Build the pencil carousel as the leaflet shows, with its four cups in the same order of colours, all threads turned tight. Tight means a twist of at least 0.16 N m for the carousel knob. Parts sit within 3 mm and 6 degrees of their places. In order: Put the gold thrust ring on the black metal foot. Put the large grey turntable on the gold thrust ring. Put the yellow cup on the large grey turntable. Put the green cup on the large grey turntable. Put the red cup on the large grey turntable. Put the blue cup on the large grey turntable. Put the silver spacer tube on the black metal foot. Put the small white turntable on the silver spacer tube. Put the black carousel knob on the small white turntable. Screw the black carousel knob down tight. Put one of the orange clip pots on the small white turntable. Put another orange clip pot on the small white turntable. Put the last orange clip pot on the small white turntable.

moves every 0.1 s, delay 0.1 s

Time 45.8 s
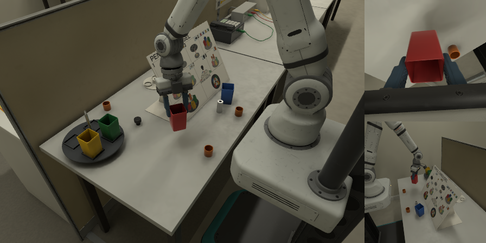C542 R492641417509596475595499530051e540509413

R443483484499510501500
R443483485500510501500
R443483486500511501500
R443483487500511501500
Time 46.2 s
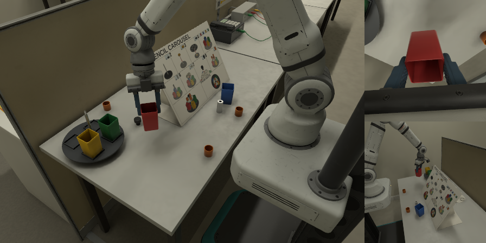C542 R469634411505596473598500517051e532513409

R443483488499511500500
R442484488500512500500
R442486489500513501500
R442488490500513501500
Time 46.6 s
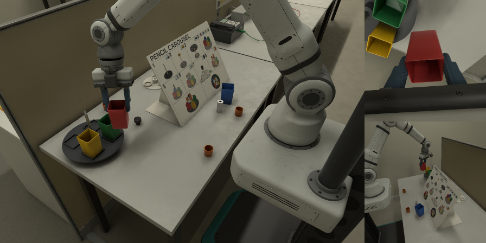C542 R443626405500596473600500498051e521520406

R441491492500514501500
R440496495500515501500
R439502498500517501500
R443512503499518501500
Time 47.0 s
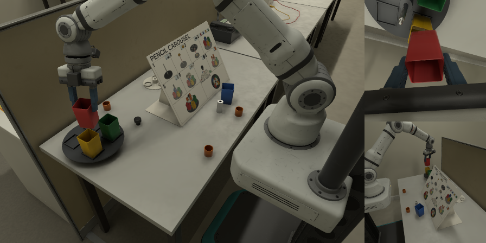C542 R422624403495596473598500481051e511529406

R449525508500519501500
R461537515500519501500
R475544520500517501500
R488543520500513501500
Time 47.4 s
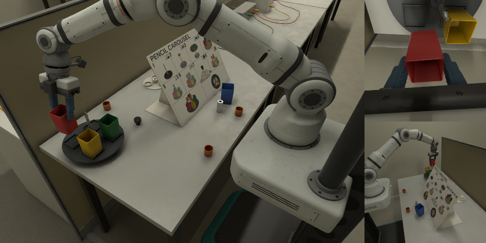C542 R402637407488596475589499454051e497549408

R497534516500508501500
R501521510500504501500
R502509505
hold
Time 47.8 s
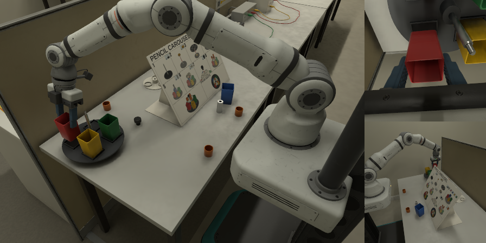C542 R402646412485596476585500447051e495554411

hold
R500505500
R500510499
R500512499
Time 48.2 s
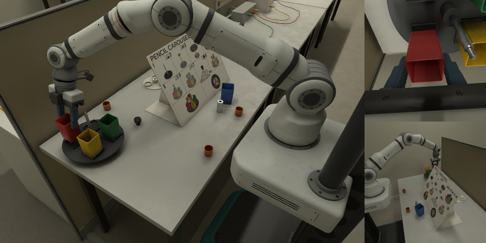C542 R402648412485596476585500447051e494555411

R501510499
R501508500
R500508500
R500508500
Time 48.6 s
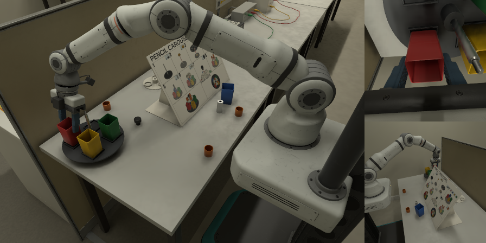C542 R402652412485596476585500447051e494556411

R500507500
hold
R500503500
hold
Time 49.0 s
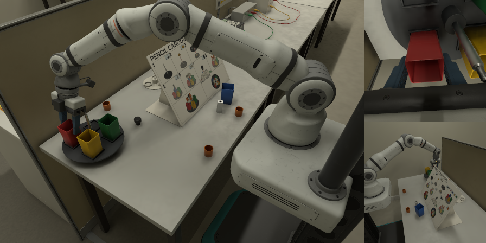C542 R402654412486596476585500447051e493557411

hold
R500502499500499501512
hold
R500502500500500501500
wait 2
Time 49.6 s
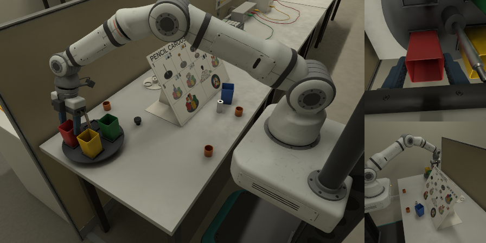C542 R402654412486596476585500448061e493557411

hold
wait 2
R500491499500500501514
R501479499
R505464497500498501500
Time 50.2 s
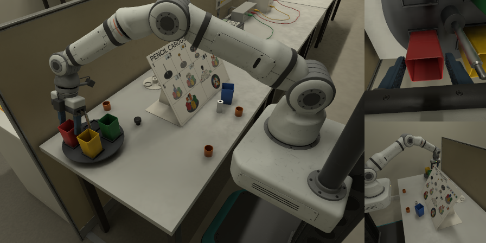C542 R402652412485596476585500448063e493557411

R513459497500495500500
R527462499500494500500
R541469503500494500500
R552478507500494500500
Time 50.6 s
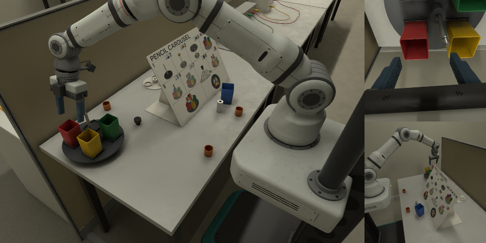C542 R409637411486596476588501453077e499545410

R555484510500494500500
R556490513500494499500
R556492514500495499500
R556495515500495499500
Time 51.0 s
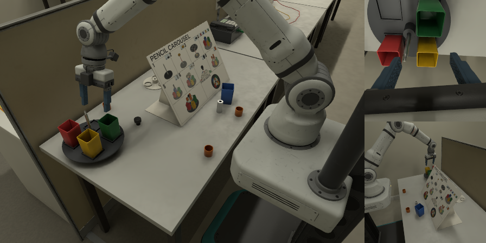C542 R431630415488596475592501460077e514527411

R556496516500495499500
R556498517500496499500
R555499517500496500500
R555501518500496500500
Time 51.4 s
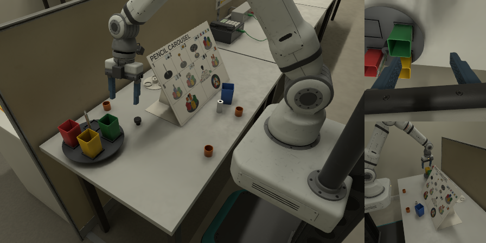C542 R454629422490596474594501466077e528516413

R555502520500496499500
R554503521500496499500
R553504522500496499500
R552506523500497499500
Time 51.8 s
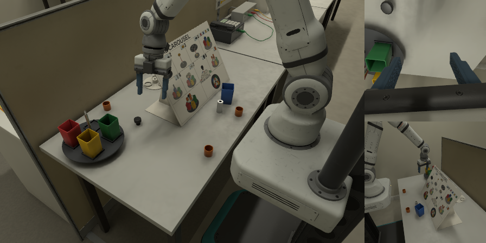C542 R476630430491596473596501471077e540510415

R552507524500497499500
R551509526500497499500
R550510527500497500500
R549511529500497500500
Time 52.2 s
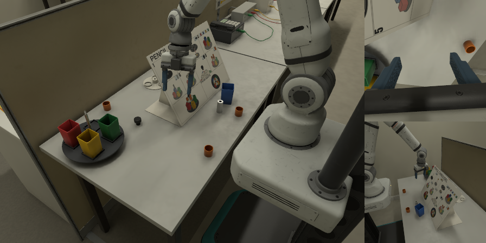C542 R496633440492596473597501475077e549506419

R548511531
R546512533501498499500
R545513534501498499500
R544514536500498499500
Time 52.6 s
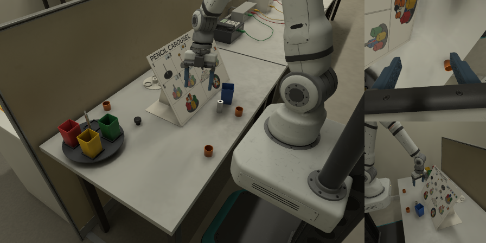C542 R515637452492596473598502478077e556506425

R543514537500498499500
R541514540501498499500
R539514540501498499500
R537514540
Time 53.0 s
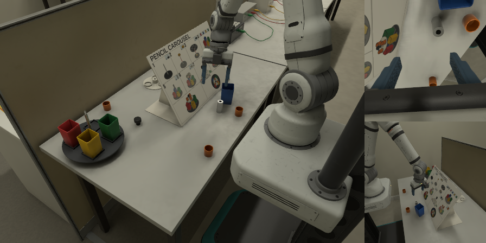C542 R534643469494596473598501481077e562510438

R533513538500499500500
R526510531500499500500
R518507523
R509504512501499499500
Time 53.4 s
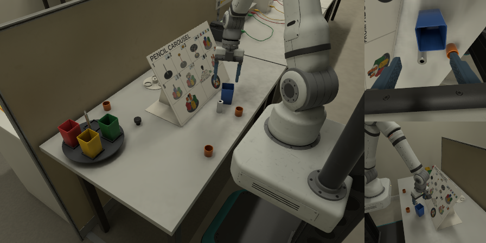C542 R545647480494596472598501483077e565514446

R503502505
hold
hold
R502510500
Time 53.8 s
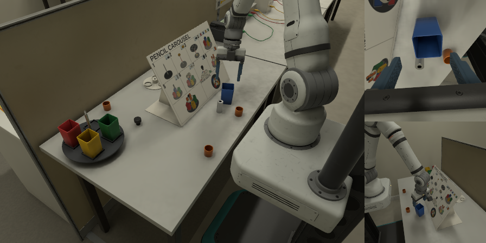C542 R546648483495596473599501483077e566515448

R504519499500501499500
R504526499500501499500
R502526500
R501523500
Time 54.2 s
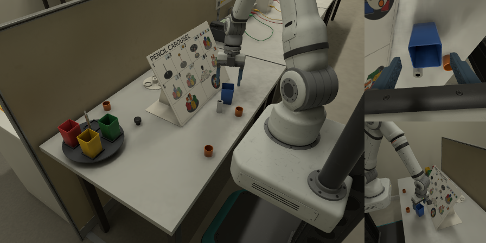C542 R547657482495596473598500483077e564519454

R500519501
R500511501
hold
hold
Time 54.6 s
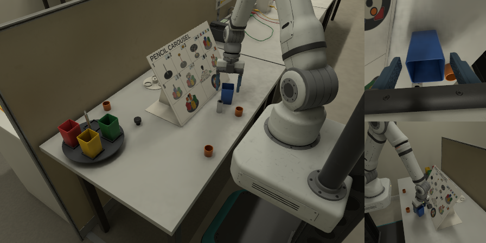C542 R547662483495596473598500482077e563523458

R500500500500500500470
R500500500
hold
hold
hold
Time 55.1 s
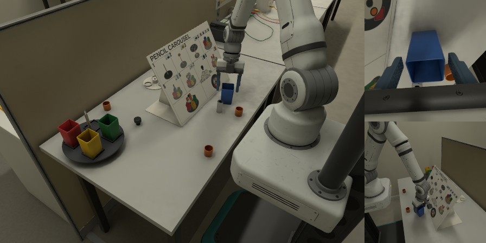C542 R547662483495596473598500482067e563523458

hold
hold
R500500500500500500492
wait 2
R500498500
R499489499500500500504
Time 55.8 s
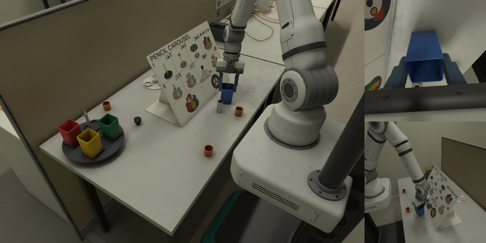C542 R547662483495596473598500482051e563522458

R497478497
R489467490
R480461483500501500500
R472458478500502500500
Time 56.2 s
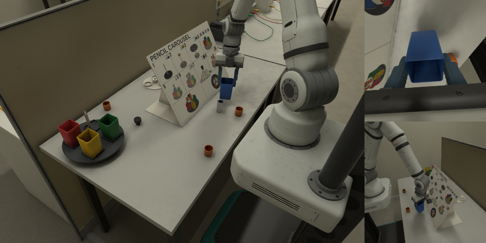C542 R543650479495596473598500482051e564515447

R469459475500502500500
R467461473500502500500
R466463472499503500500
R464465471499503500500
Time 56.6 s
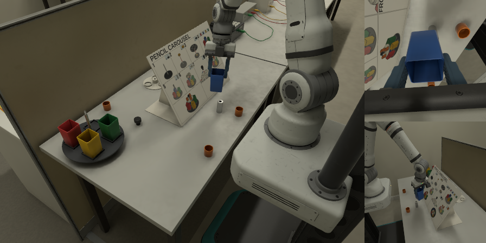C542 R532635470495596474598500479051e563508435

R463468470499503501500
R460472468500503501500
R458476467500503501500
R456481467499504500500
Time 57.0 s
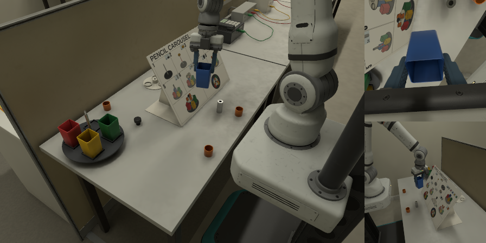C542 R514622456493596474597500475051e563502418

R455485467499504500500
R453489469499504501500
R451490470500504501500
R448491474500505501500
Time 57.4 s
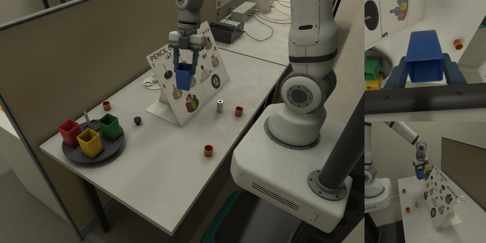C542 R498617444492596474595500470051e560502414

R445491479499506501500
R444491485499506501500
R443490490499506500500
R442490495500507500500
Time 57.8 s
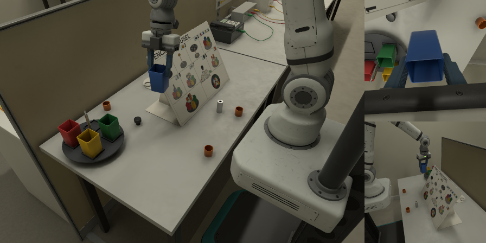C542 R477613436490596474593500463051e552504413

R441492499500507501500
R441498502500507501500
R442505502500506501500
R444515502500505501500
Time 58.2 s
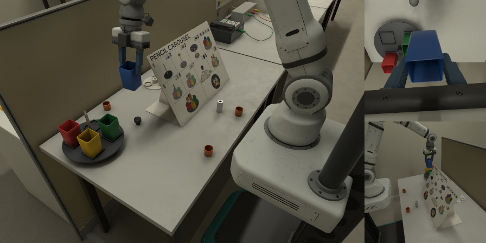C542 R453610435488596475589499454051e538510415

R447524502500505501500
R452533500500504501500
R456539499500503501500
R460544497
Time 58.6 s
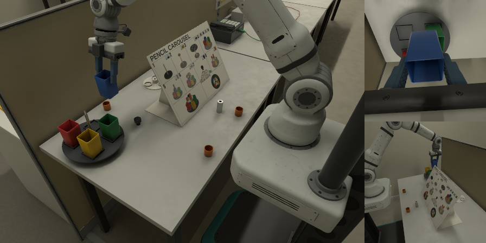C542 R433620435486596476586499449051e522522419

R464547496500502501500
R468548495
R473545495
R480537496
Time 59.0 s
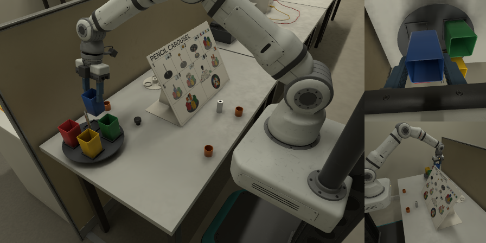C542 R419638433486596476585500448051e507538420

R487527497
R493513498
R498505499
hold
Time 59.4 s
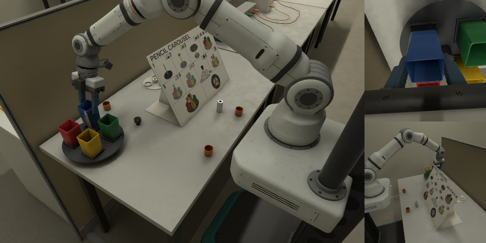C542 R414647432485596476585500448051e501547421

hold
R500504501
R501509501
R501511500
R500509500
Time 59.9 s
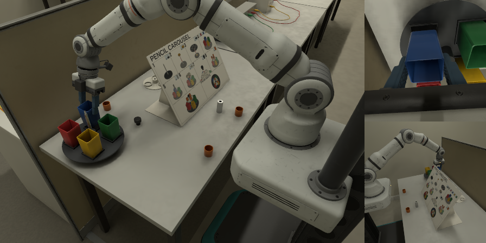C542 R414649432485596476585500448051e501548421

R500507500
R500507500
R500507500
R500506500
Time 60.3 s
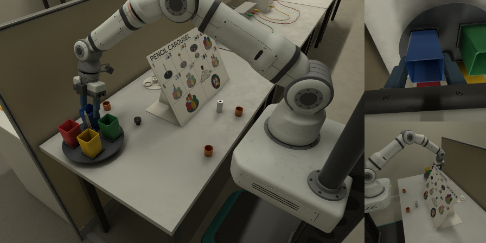C542 R414652432485596476585500448051e500550421

R500504500
hold
hold
R501502500500500500512
R501501500
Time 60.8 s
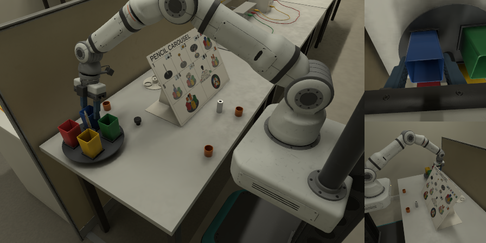C542 R414654432485596476585500448051e499550422

hold
hold
hold
hold
R500489500
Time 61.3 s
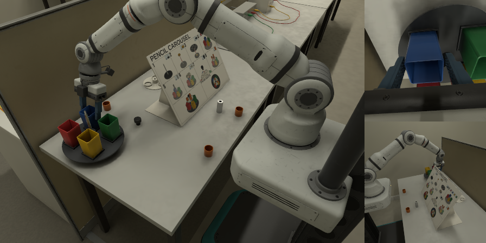C542 R414654432485596476585500448063e499550422

R501477500
R504465503501499500500
R510462505501497500500
R525466501500493499500
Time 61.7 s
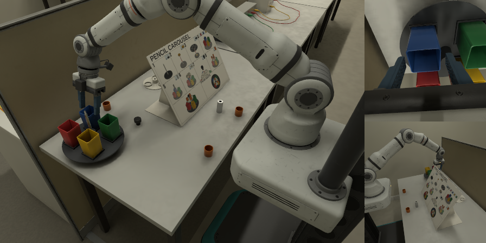C542 R415646432485596476585500448063e502546421

R540474495500488499500
R552484490500484499500
R556491489500482500500
R559496489500481500500
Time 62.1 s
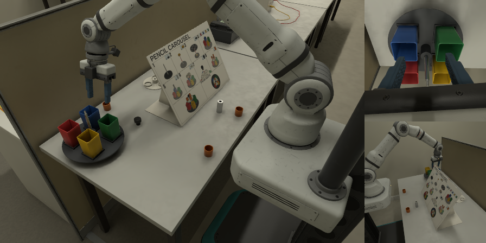C542 R429635431489596475592500461063e511533419

R559498490500481499500
R560500493501480499500
R560502498501480499500
R560503503500480499500
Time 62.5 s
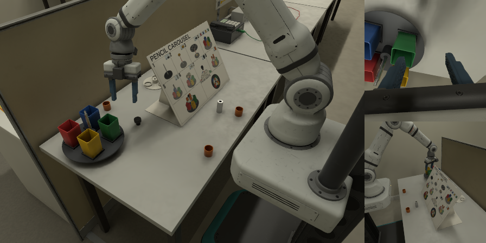C542 R452634427496596474599501487063e524520417

R560504506500480499500
R559505511500481499500
R558506515500481499500
R556508521501481500500
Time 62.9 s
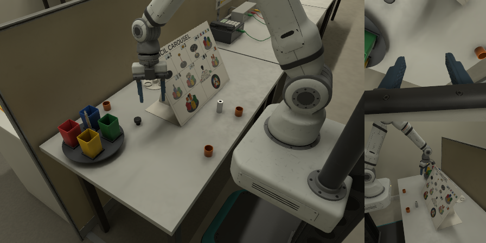C542 R476635430503597474599500514063e534513417

R554509524501482500500
R553510526501483499500
R552511527500483499500
R551512529500483499500
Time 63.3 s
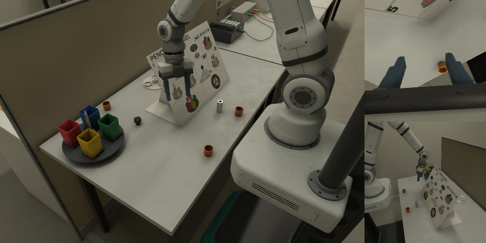C542 R498638439509597477593500538063e543510421

R550513531501483500500
R549514531501484500500
R548515531501484500500
R546516530501485500500
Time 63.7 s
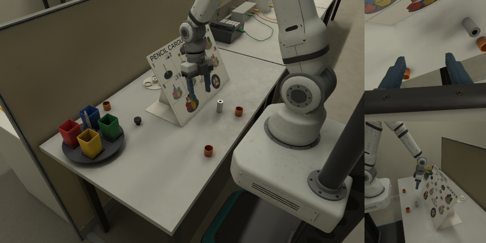C542 R518643451514597480581501558063e548510427

R543515528501486500500
R534512523501489499500
R524509516501492499500
R512506509
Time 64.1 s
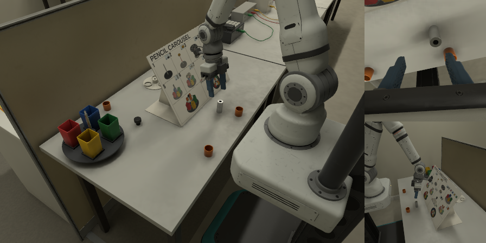C542 R535649461517597483569501572063e553511435

hold
hold
R500500500500500500500
hold
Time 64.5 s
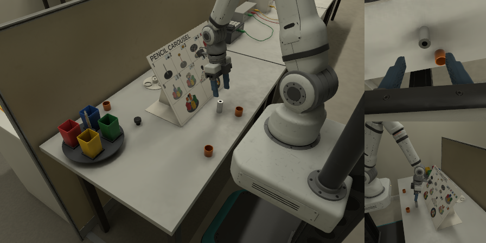C542 R538650464518597484567500575063e553512437

hold
R500510500500500500487
R499521501
R499528501
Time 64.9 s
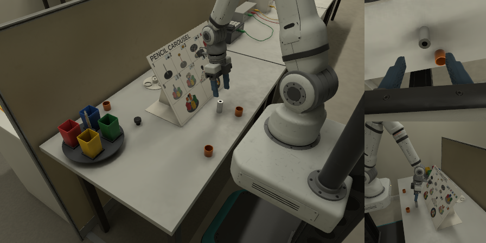C542 R538653464518597484567500575063e551514440

R499529501
R500525500
R500520500
R500511500
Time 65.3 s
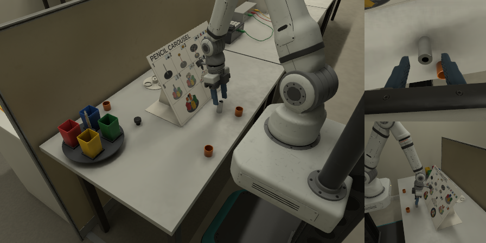C542 R538664464518597484567500574050e546520447

R500504500
hold
hold
R500500500500500500468
hold
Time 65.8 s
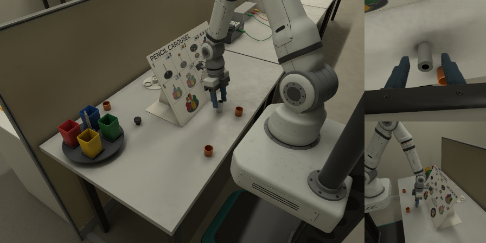C542 R538666464518597484567500575050e546521447

hold
hold
hold
hold
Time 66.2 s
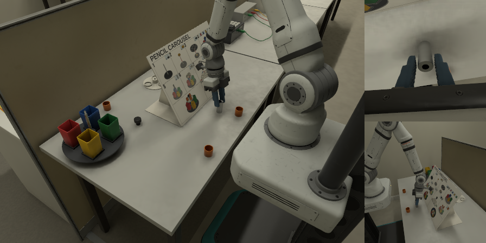C542 R538666464518597484567500575024e546521447

hold
hold
R500494500500500500493
R499484499
R491474494
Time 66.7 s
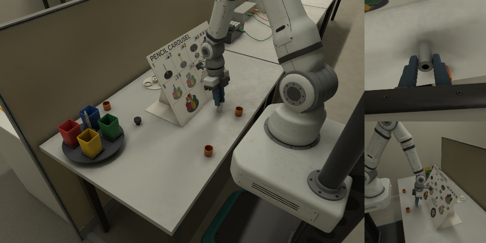C542 R538664464518597484567500575023e546521447

R480468487500499500504
R468467480500498500500
R461469476
R457472474500499500500
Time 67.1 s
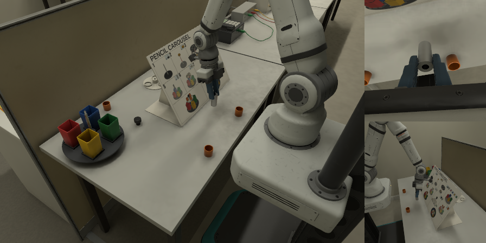C542 R529651458519597485565499576023e548513436

R455474473499499500500
R454477473499498500500
R453479473
R451481474
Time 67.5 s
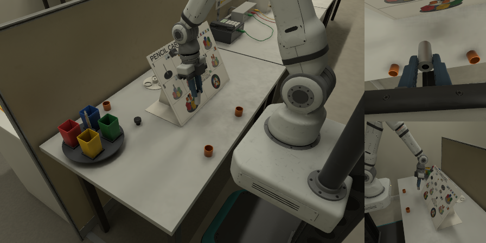C542 R511641447519597485564499577023e545510424

R450482475500499501500
R449483475
R449484476
R448486478499499500500
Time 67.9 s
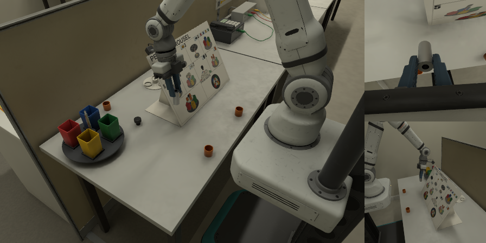C542 R490634437519597486563499578023e539510417

R447487480
R446487482
R445487484
R444488488500499501500
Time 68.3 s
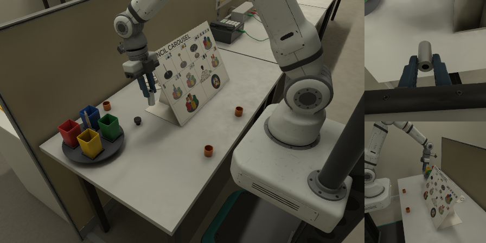C542 R469628429520597485562500578023e530515414

R444490491
R443490493500499500500
R443490493
R444491493
